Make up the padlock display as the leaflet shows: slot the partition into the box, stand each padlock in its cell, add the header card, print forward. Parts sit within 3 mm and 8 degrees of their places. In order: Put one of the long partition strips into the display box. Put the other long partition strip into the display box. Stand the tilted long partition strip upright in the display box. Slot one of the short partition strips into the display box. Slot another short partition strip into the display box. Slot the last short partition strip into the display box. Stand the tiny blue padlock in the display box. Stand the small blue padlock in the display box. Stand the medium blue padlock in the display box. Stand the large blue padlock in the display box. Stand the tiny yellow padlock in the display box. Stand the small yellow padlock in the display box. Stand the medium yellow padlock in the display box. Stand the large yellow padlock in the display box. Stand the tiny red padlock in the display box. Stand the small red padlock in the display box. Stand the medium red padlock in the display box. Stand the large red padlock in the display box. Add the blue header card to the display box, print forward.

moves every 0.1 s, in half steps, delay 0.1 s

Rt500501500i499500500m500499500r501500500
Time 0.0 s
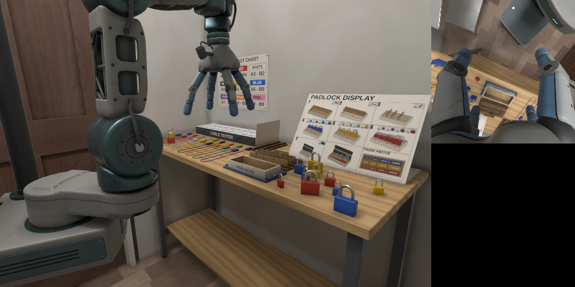C514 R503518420500600500468500595160t500407658i593500658m500593658r407500658e458461367

Rt500505500i500500499m500500499r500500499
Rt500526507i485500505m500485505r515500505
Rt500526506
Rt500526504i485500504m500485504r515500504
Rt500527501i485500503m500485503r515500503
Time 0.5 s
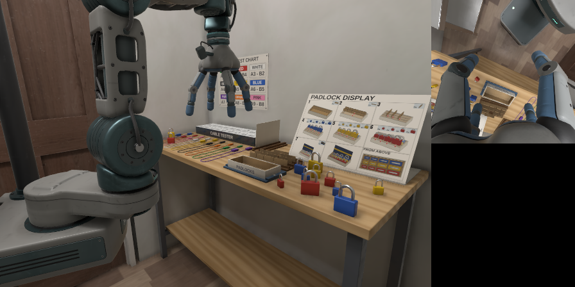C514 R503518420500600500468500595146t500422662i587500660m500587660r413500660e458461367

Rt500526499i485500503m500485503r515500503
Rt500526497i485500502m500485502r515500502
Rt500525494i485500501m500485501r515500501
Rt500518495i485500501m500485501r515500501
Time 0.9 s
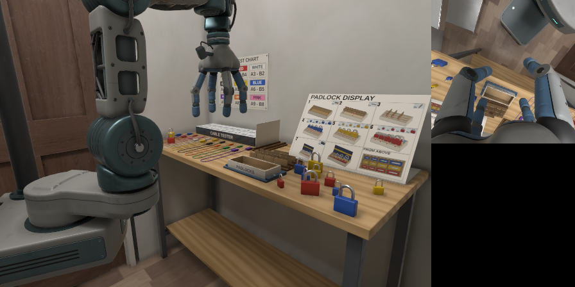C514 R503518420500600500468500595088t500459663i567500664m500567664r433500664e458461367

Ri485500500m500485500r515500500
Ri485500499m500485499r515500499
Ri485500499m500485499r515500499
Rt500502499i479500496m500479496r521500496
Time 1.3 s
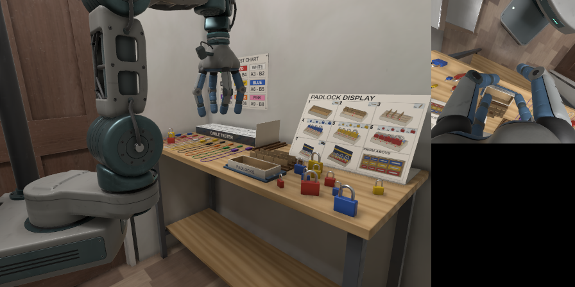C514 R503518420500600500468500595053t500477658i549500665m500549665r451500665e458461367

R509504507500508500500i476500493m500476493r524500493e522504499
R517514521500518500500i482500494m500482494r518500494e546514505
R526528534500530500500e553526518
R536540552500546500500e555540538
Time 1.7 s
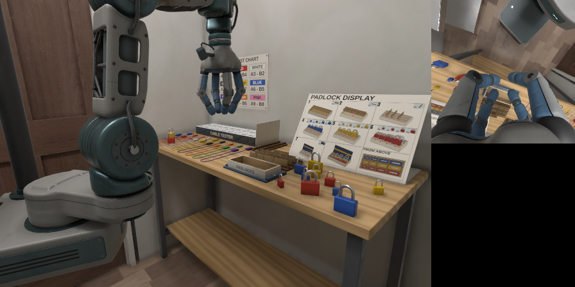C514 R505519422500600500474500596027t500479657i525500659m500525659r475500659e463463368

R544548563502556500500
R551550567502560500500
R553550567502560500500
R553548571502562498500
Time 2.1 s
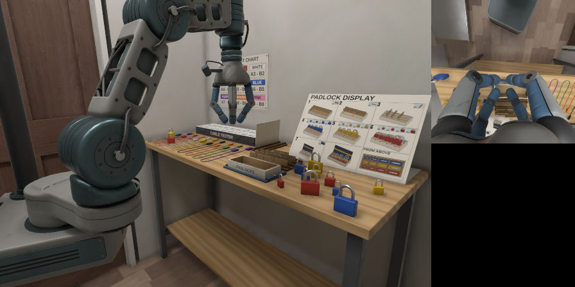C514 R514528434499600499511501599024t500479657i522500658m500522658r478500658e474472378

R553548571502562498500
R553548569502562498500
R553546569500560498500
R553546569500560498500
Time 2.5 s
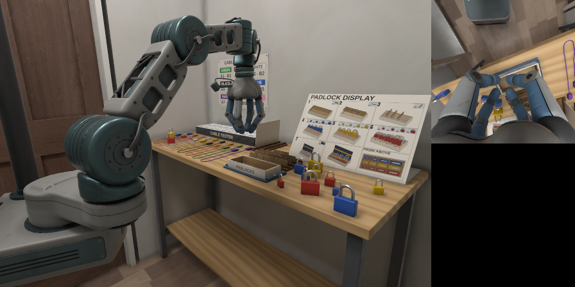C514 R524539449499600500554501584024t500479657i521500658m500522658r479500658e483482392

R553548569502562498500
R555548568502562498500
R555546570502562498500
R555546572502560498500e528532586
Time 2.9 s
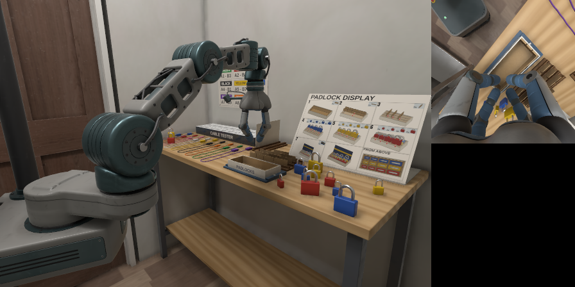C514 R535550463499600499585501553024t500479657i521500658m500522658r479500658e491491407

R553546569502560498500e526524586
R551548565502558498500e520532583
R540546555502550498500e515540573
R527538536500534498500e502528552
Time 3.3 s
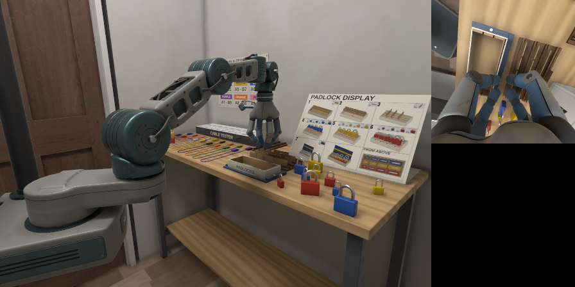C514 R546560477499600500599501512024t500479657i521500658m500521658r479500658e497499425

R513528517500520498500e496516526
R506514506
hold
R500498502502500498500
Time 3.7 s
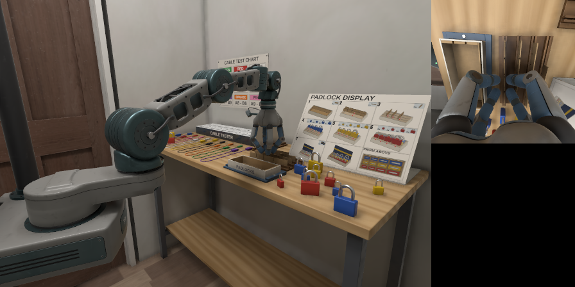C514 R550567482499600499600501494024t500479657i521500658m500521658r479500658e498504432

hold
hold
hold
R502510502
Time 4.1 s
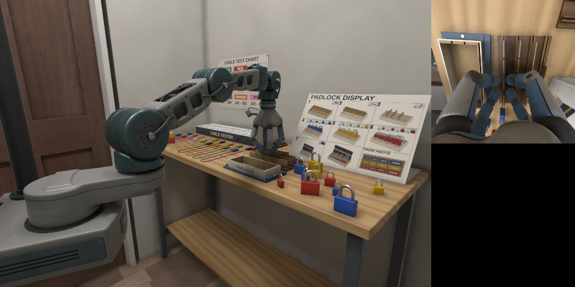C514 R550567482500600500600500494024t500479657i521500658m500521658r479500658e498503432

R502522502
R502526502
R500524500
R500518498
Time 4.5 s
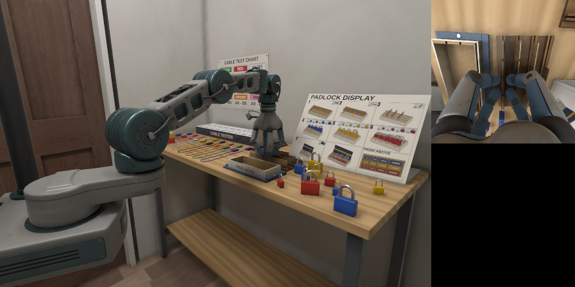C514 R550570482500600500600500494024t500479657i521500658m500521658r479500658e498504432

R502512498
R502506500
R500502500
hold
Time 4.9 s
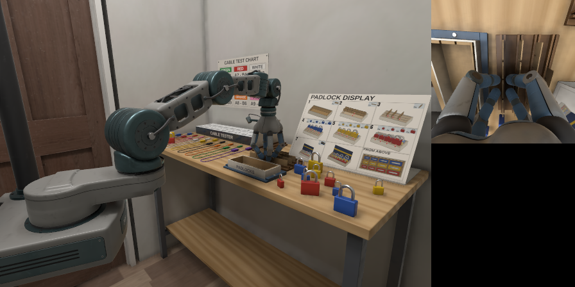C514 R550573482500600500600500494024t500479657i521500658m500521658r479500658e499505432

hold
Rt500504501i494500500m500494500r506500500
hold
Rt500505500i494500500m500494500r506500500
Rt500506500i494500500m500494500r506500500
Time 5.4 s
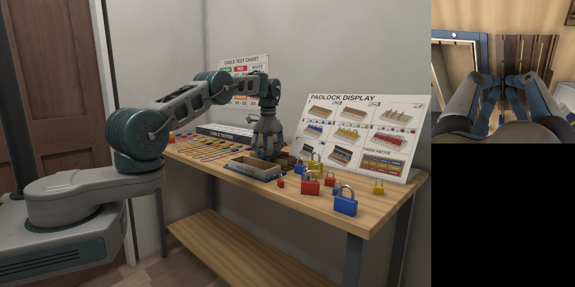C514 R550573482500600500600500494017t500482658i518500658m500518658r482500658e498505432

Rt500506500i494500500m500494500r506500500
Rt500505500i494500500m500494500r506500500
Rt500503498i495500497m500495497r505500497
Rt500508495i487500492m500487492r513500492
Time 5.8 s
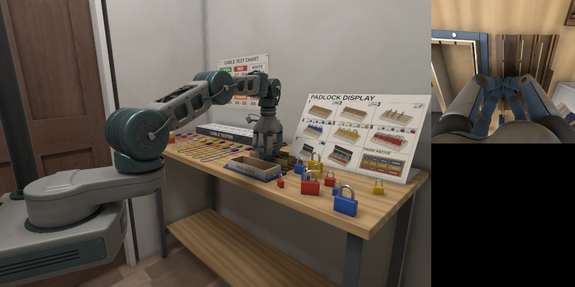C514 R550573482500600500600500494007t500487658i513500659m500513659r487500659e498505432

Rt500513491i479500486m500479486r521500486
Rt500514492i478500486m500478486r523500486
R500496500
R500478500498502500500r521500487
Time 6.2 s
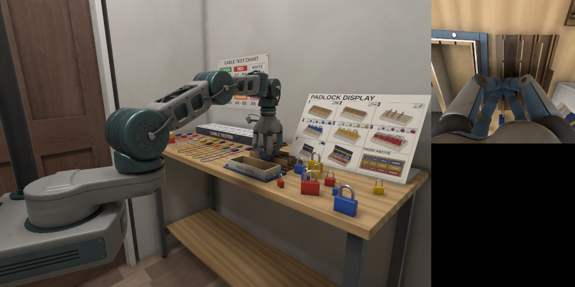C514 R550573482500600500600500494003t500489656i511500657m500511657r489500657e498505432

R494456494
R474446478500502498500
R453448455498506496500
R440462440498506496500
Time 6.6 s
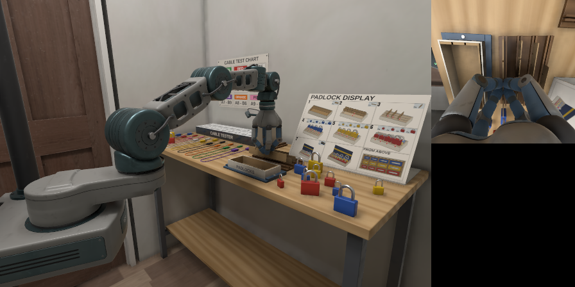C514 R548566481501600500600499493003t500489656i511500657m500511657r489500657e496499430

R436484444498506496500
R453506457498504498500
R474518476498502500500
R489516491
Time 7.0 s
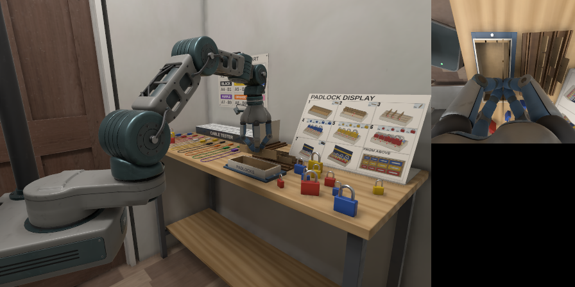C514 R536562469504600498599496488003t500489656i511500657m500511657r489500657e487485417

hold
hold
hold
hold
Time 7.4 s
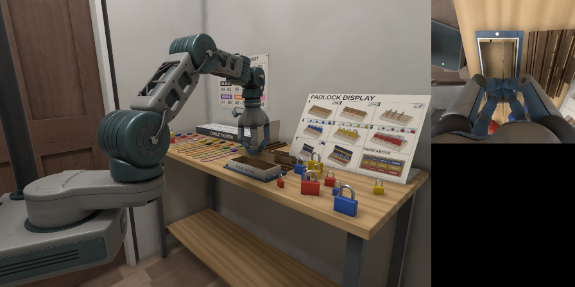C514 R535564468504600498599496488003t500489656i511500657m500511657r489500657e487484415

R500504502e502508500
R500508502e502508498
R502510500e502504500
R502508500e502504500
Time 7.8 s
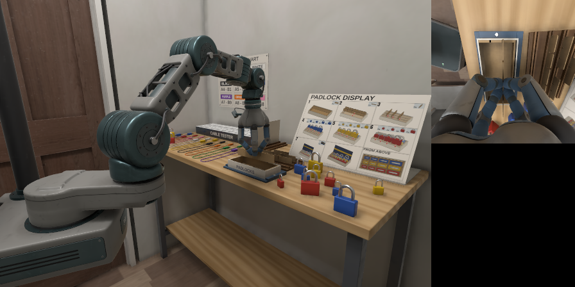C514 R535564468504600498599496488003t500489656i511500657m500511657r489500657e487485415

R500510500
R498508500500500498500
R498506500
R498504502
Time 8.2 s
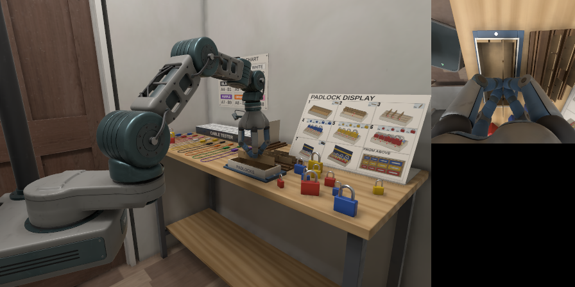C514 R535566468504600498599496488003t500489656i511500657m500511657r489500657e487486416

R498506502502500502500
R500506500504500504500
R500510498504500504500
R502512498504500504500
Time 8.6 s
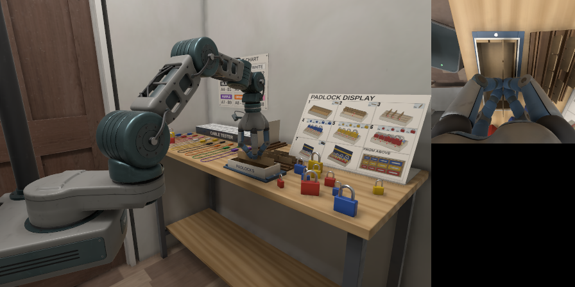C514 R535567468504600499599496488003t500489656i511500657m500511657r489500657e488486415

R502512500
R502512498
R500512500t500512494
R500512500
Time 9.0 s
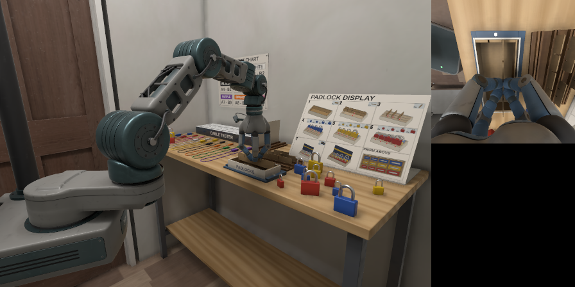C514 R535570468502600501599498488003t500489656i511500657m500511657r489500657e489487414

R500510500
R500510500
R500510500
R500510500
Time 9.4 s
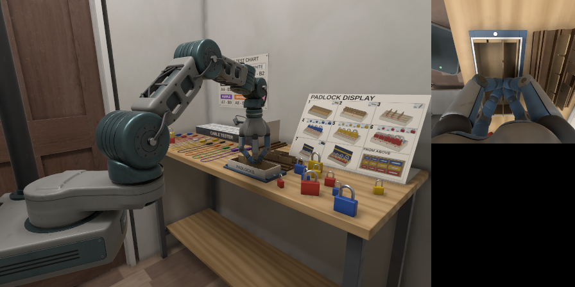C514 R535572468502600501599499488003t500489657i511500657m500511657r489500657e490487414

R500510500
R498508500
R500506500
hold
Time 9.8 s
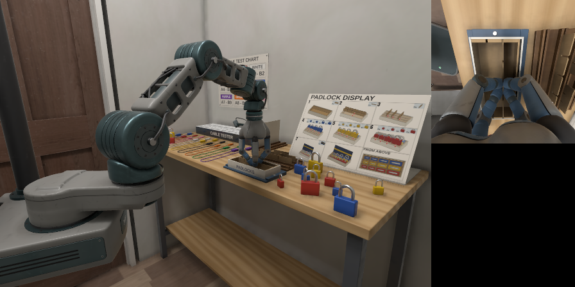C514 R535574468502600501599498488003t500489657i511500657m500511657r489500657e490488415

hold
Rt500506497i489500494m500489494r511500494
Rt500501500i501500500m500501500r501500500
Rt500498500i502500500m500502500r498500500
Rt500496500i504500500m500504500r496500500
Rt500496499r496500499
Rt500497500i503500500m500503500
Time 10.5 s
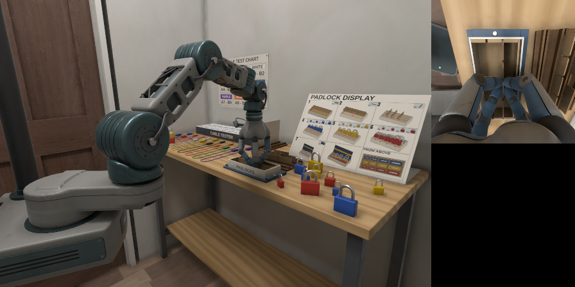C514 R535575468502600501599498488009t500486657i514500657m500514657r486500657e490488415

Ri503500500m500503500
hold
Ri503500500m500503500
R500500500i503500501m500503501
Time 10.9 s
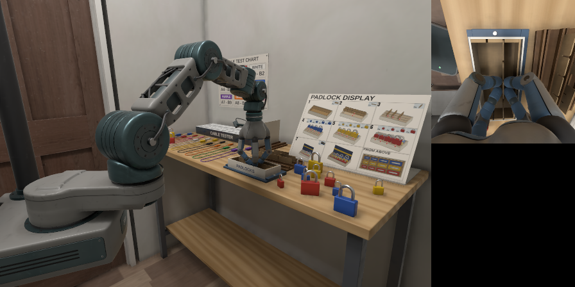C514 R535575468502600501599498488012t500484657i515500656m500515656r484500657e490488415

R500492500
R500478500
R500454500i501500501m500500501
R500424500r499500500
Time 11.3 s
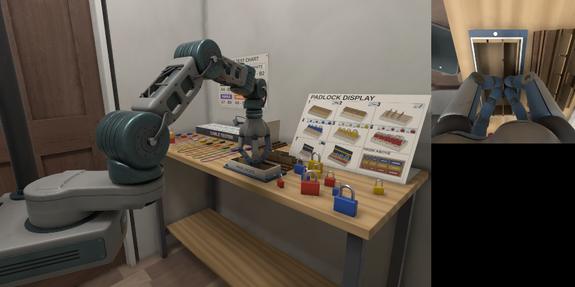C514 R535572468502600501599498488015t500484657i517500657m500517657r484500657e490487414

R500404500t500499500
R500398500m500501500r499500501
R500422500m500501500
R500462500t500499501
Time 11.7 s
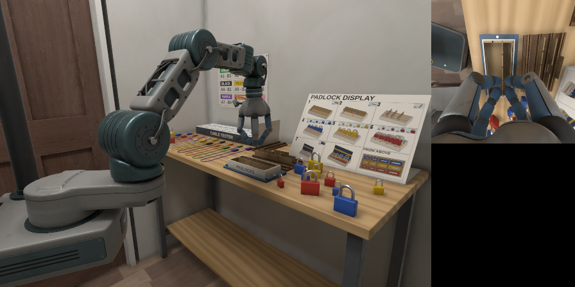C514 R535552468502600501599498488015t500483657i518500658m500517658r483500657e487482413

hold
hold
hold
B504500499
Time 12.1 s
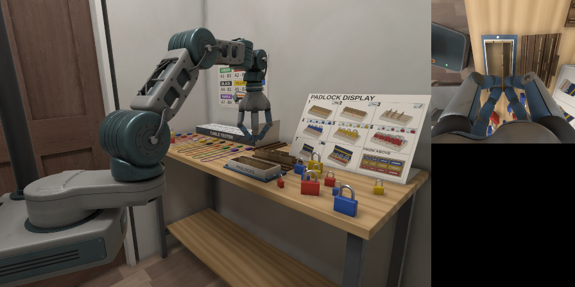C514 R535550468502600501599499488017t500482658i518500658m500518658r483500658e487481413

B515500496
B529500493
B543500489
B552499486
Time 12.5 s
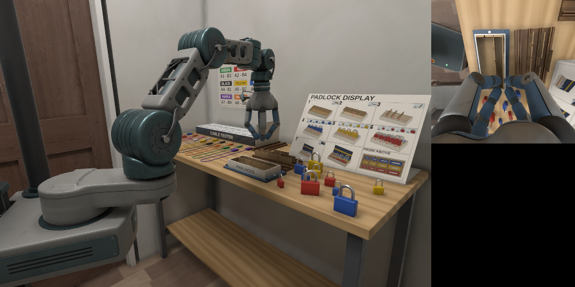C514 R545549469502600501599498487017t500482658i518500658m500518658r483500658e493481414

B556499485
B555499487
B549499489
B539500491
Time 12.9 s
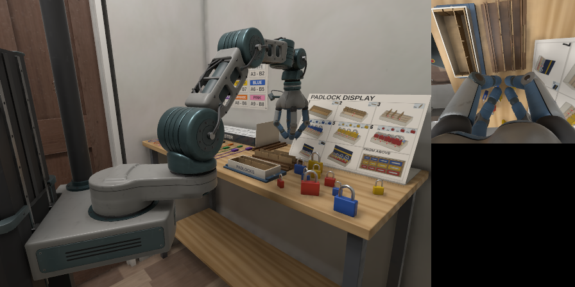C514 R572550470502600501598499482017t500482658i518500658m500518658r483500658e518481418

B525500495
hold
hold
hold
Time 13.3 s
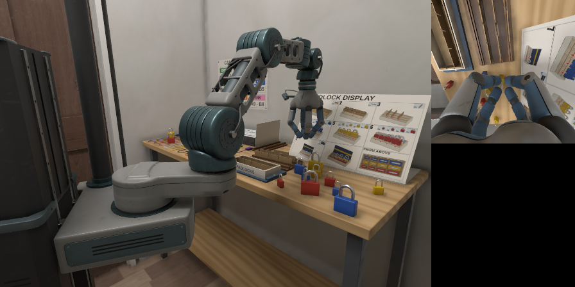C514 R582550470501600501598499481017t500482658i518500658m500518658r483500658e530481419

hold
R502500500
hold
hold
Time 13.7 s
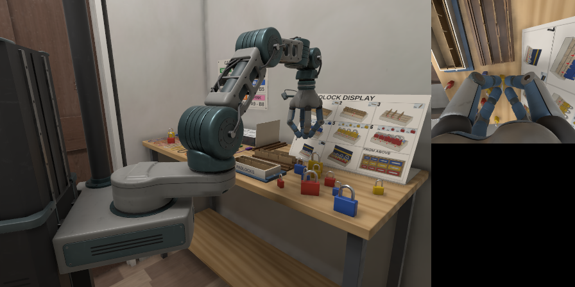C514 R581549470502600501598499481017t500482658i518500658m500518658r483500658e529481419

hold
R487508509500498500500t500497500i503500500m500503500r496500500
R469518520500496500500
R450528533500494500500i503500500r497500500
R439534542500492502500
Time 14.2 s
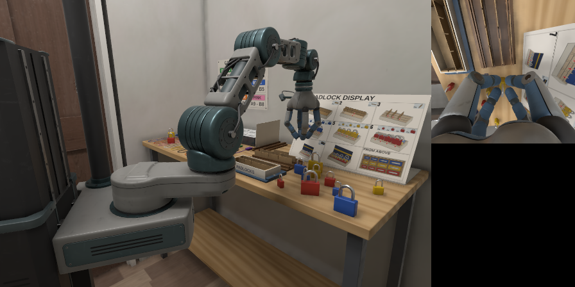C514 R578551472502600501598499482021t500480658i519500658m500520658r480500658e528481420

R431538547500490502500
R431542547498490502500
R435540545498490502500
R444538538500492502500
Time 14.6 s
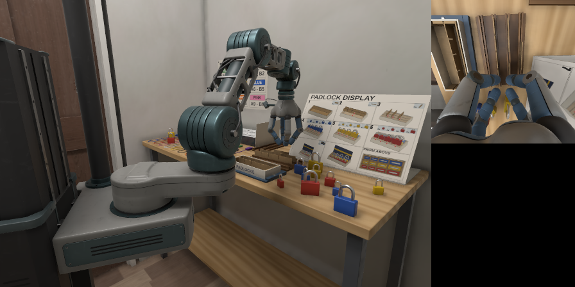C514 R566558480501600500599499488023t500479658i521500658m500521658r479500658e523481424

R464534525502494500500
R483528511
R494516502500498500500
hold
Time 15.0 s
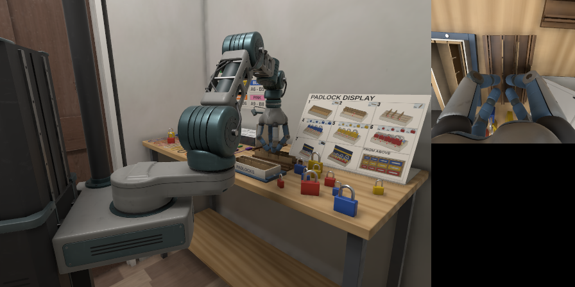C514 R556567487501600500600499493023t500479658i521500658m500521658r479500658e520482428

hold
R500500500
hold
R500508500500500502500
R500514500
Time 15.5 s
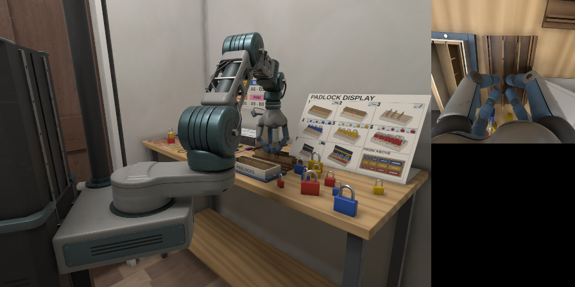C514 R556568488500600500600500494023t500479658i521500658m500521658r479500658e520482428

R502520500
R502522500
R500518498
R500512498
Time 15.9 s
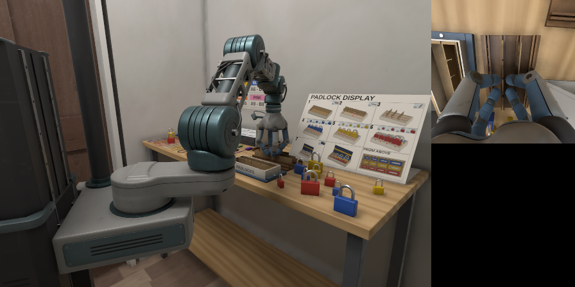C514 R556571488499600500600501494023t500479658i521500658m500521658r479500658e521483429

hold
R500502500
hold
hold
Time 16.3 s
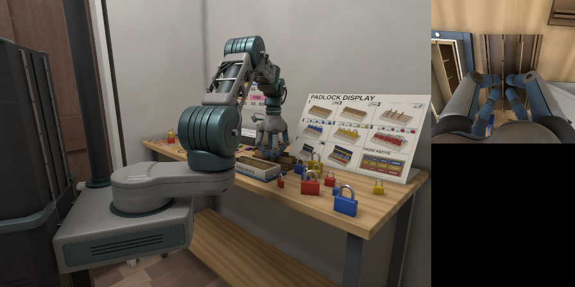C514 R556573487500600500600500494023t500479658i521500658m500521658r479500658e522484429

Rt500506500i495500500m500494500r505500500
hold
Rt500506500i495500500m500494500r506500500
Rt500506500i495500500m500494500r506500500
Rt500506500i495500500m500494500r506500500
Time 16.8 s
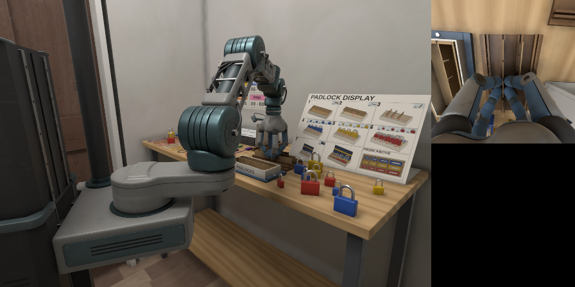C514 R556573487500600500600500494011t500485658i516500658m500515658r484500658e522484429

Rt500506500i495500500m500494500r506500500
Rt500503499i498500499m500497499r502500499
Rt500508495i490500494m500489493r510500494
Rt500513492i482500489m500481488r518500489
Rt500516490i478500486m500476484r523500485
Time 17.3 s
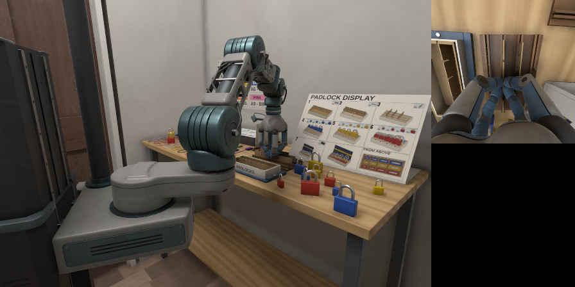C514 R556573487500600500600500494005t500489659i513500658m500513659r488500658e522484429

R500496500r521500486
R498476498500502500500m500478486r520500487
R492456495i480500488m500479487
R468448472500502498500
